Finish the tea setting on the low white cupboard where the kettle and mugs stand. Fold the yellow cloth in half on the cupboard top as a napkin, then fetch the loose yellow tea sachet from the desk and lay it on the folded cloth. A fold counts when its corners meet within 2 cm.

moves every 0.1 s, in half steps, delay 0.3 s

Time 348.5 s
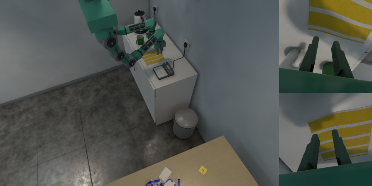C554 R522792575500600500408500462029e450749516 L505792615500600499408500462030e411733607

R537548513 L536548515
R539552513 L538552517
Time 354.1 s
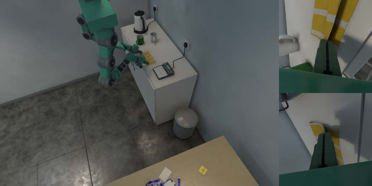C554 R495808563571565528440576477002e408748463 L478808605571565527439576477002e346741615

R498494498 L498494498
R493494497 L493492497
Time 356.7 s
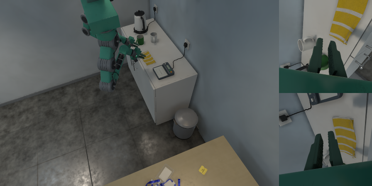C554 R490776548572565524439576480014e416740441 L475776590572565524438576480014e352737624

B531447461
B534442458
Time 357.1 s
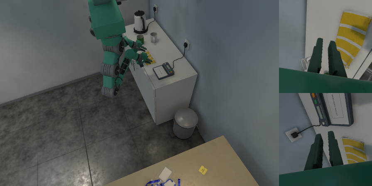C554 R506776526574565518437576486014e423740426 L496776570574565517437576486014e377737614

B537435453
B538433452
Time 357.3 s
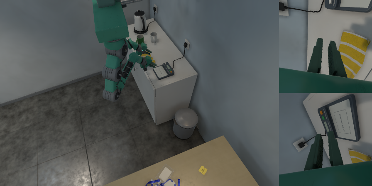C554 R513776515575565514436576489014e425740421 L505776559575565514436576489014e385737611

B537434452
B537435452
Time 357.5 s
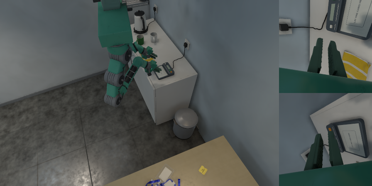C554 R525776494576565508436576494014e430740405 L520776539576565507435576494014e409737598

B536437454
B535439456
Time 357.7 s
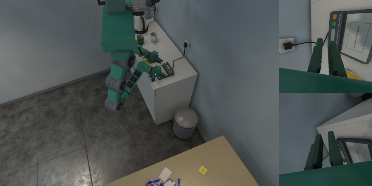C554 R534776476576564503436576499014e432740394 L532776521576565502435576499014e424737588

B533441458
B532445460
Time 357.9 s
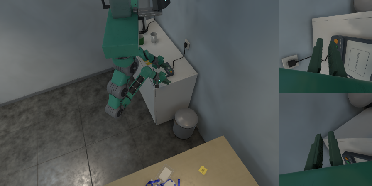C554 R540776458576565497436576503014e433740383 L542776503576565497435576503014e439737577

B529450463
B526456467
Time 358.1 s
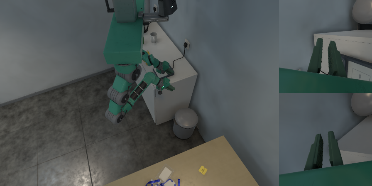C554 R545776445576565494436576506014e434740378 L548776490576565493436576506014e446737572

B523461471
B521466475
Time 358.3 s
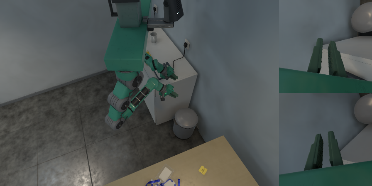C554 R549776424575565488436576511014e434740364 L556776469575565488436576511014e462737556

B517472480
B513479485
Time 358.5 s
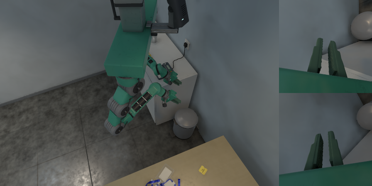C554 R551776415575564486437576513014e434740360 L560776459575565485437576513014e467737551

B508487490
B504494495
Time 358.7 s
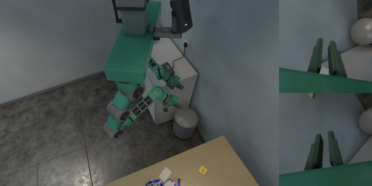C554 R553776404574565483437576515014e434740354 L563776448574565483437576515014e473737544

hold
hold
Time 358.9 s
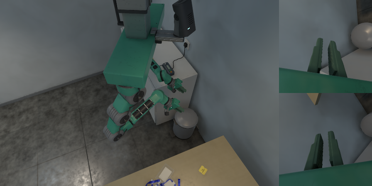C554 R554776396574565481438576517014e433740349 L565776440574565481438576517014e479737538

hold
hold
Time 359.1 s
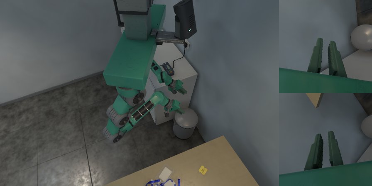C554 R554776395574565481438576517014e433740348 L565776438574565480438576517014e479737537

R501502487497494506500
R502506472493488510500
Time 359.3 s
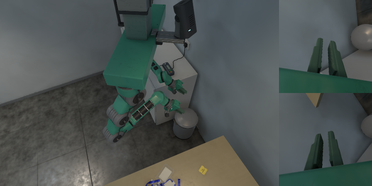C554 R554776395574565481438576517014e433740349 L565776439574565480438576517014e479737537

R502510456489482517500e458482546 Le500502500
R503514446485478522500e460482564 Le500504500
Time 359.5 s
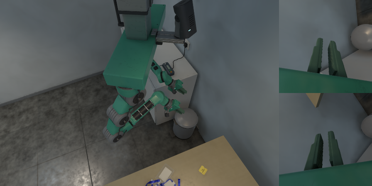C554 R554776395574565481438576517014e433740349 L565776439574565480438576517014e479737537

R506514437483476522500
R506516435481476521500
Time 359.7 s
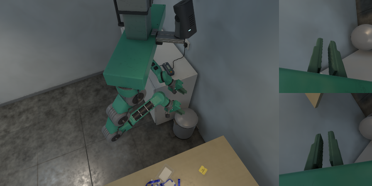C554 R554777392572567482433574512014e428739353 L565776439574565480438576517014e479737537

R504516433480478522500
R504518430477478522500
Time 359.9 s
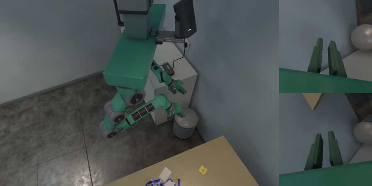C554 R555778386567572484427568502014e425737361 L565776439574565480438576517014e479737537

R507516430475478521500
R507516428474478520500
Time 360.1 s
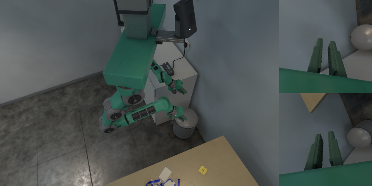C554 R556780379563576485423563491014e424738369 L565776439574565480438576517014e479737537

R507518428474478520500
R507518425472478518500
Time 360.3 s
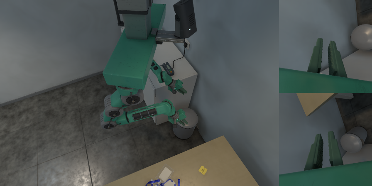C554 R556782372559579483419555480014e426740375 L565776439574565480438576517014e479737537

R508520423471480514500
R509520419469480513500
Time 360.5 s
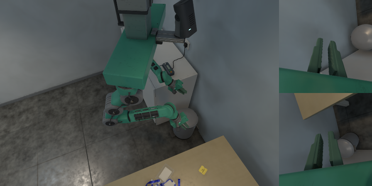C554 R557783365555581480418548469014e429742380 L565776439574565480438576517014e479737537

R509524419468482511500
R512524419466482510500
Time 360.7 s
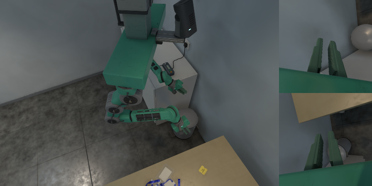C554 R558785359552582478418541461014e431743382 L565776439574565480438576517014e479737537

R514528420465482509500
R515528419465482506500
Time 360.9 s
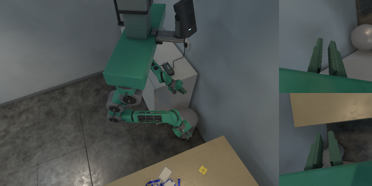C554 R559788349550582472420531449014e436745386 L565776439574565480438576517014e479737537

R516534420465484503500
R518540421466484499500
